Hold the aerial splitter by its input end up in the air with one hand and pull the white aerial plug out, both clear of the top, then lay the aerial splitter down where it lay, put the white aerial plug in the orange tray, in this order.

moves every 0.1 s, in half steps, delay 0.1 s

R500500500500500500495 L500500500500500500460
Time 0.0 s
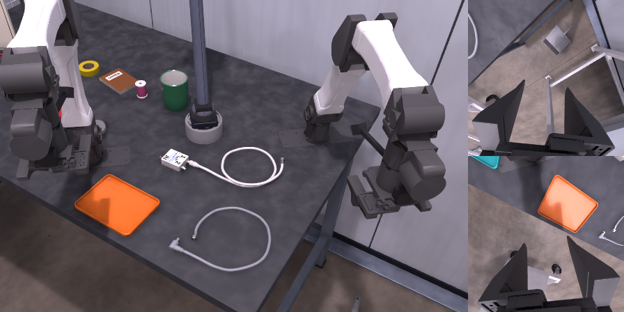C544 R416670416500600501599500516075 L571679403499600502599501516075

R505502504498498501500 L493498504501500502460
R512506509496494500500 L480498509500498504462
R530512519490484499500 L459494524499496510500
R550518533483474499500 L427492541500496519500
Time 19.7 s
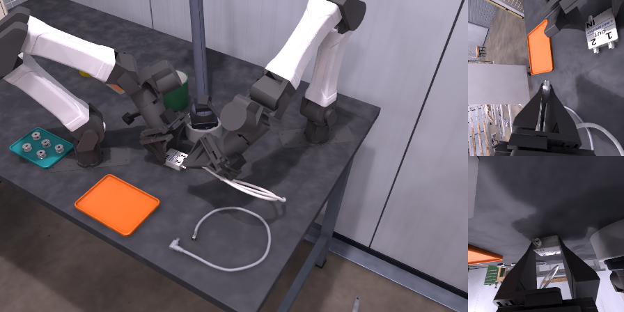C544 R461706462548583471550501587044 L475684431429567478558573537012

hold
R494508497499500503500
hold
hold
R493498500
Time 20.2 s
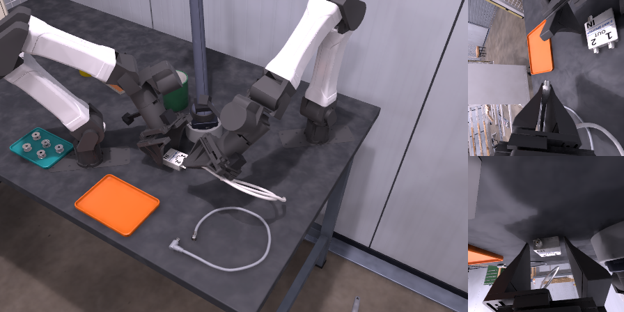C544 R461707462547583471550502587064 L475684431429567478558573537012

R488486500
R485462506
R487432517502496496500
R496422544510486485500 L485480490494496501500
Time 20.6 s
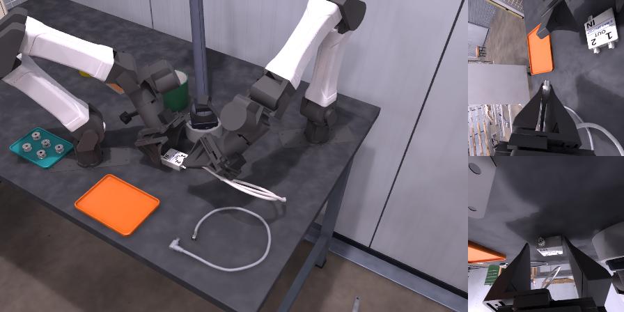C544 R459703462546584471549503587064 L475684431429567478558573537012

R501426572519472473500 L472482488497494499500
R498442594526462466500 L449488488504492495500
R491450603531458466500 L421500488513490490500
R489462588527464470500 L395510492521486485500
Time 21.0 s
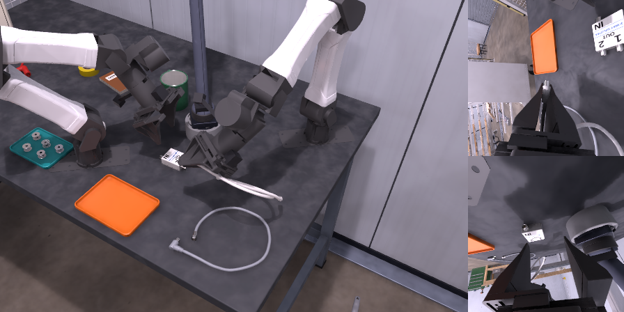C544 R459691474562577489533486593064 L469682430431569476557571540012

R488474563521472481500 L379514492527482482500
R489488537513484490500 L369514491528480481500
L364514490528480481500
R498498508503496498500 L369516494528482481500
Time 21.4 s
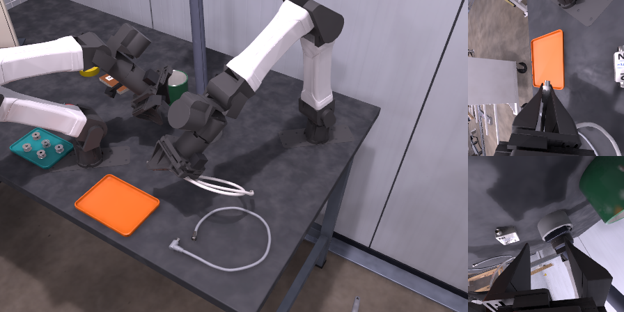C544 R458687484571570508517472595064 L449685428442579481560558556012

L378516498527484482500
L402516502523488484500
R499502503 L429514502515490486500
L460512503510494489500
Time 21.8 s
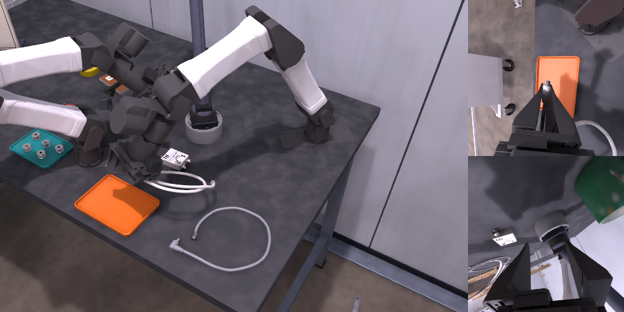C544 R458687485571569509516472595064 L430686428451586488559543568012

hold
L493504500
hold
hold
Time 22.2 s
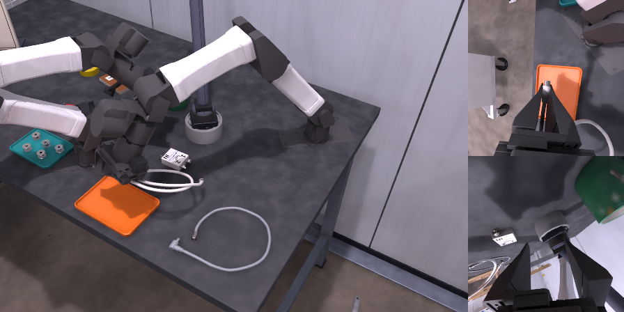C544 R458687485571569509516471595064 L426688428454588490559539571012

hold
hold
hold
hold
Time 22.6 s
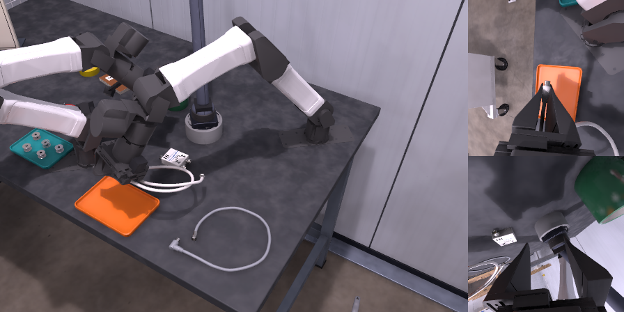C544 R458687485571569509516471595064 L426687428454588490559539571012

hold
hold
L499514498
L501530497
L504560500
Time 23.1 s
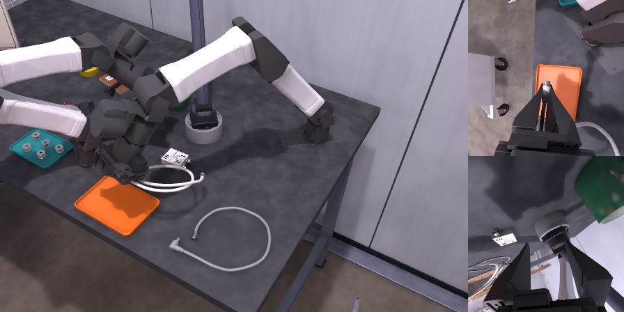C544 R458687485571569509516471595064 L426688428453588490559539571012

L508584502
L510594501
L509586499
L506566499
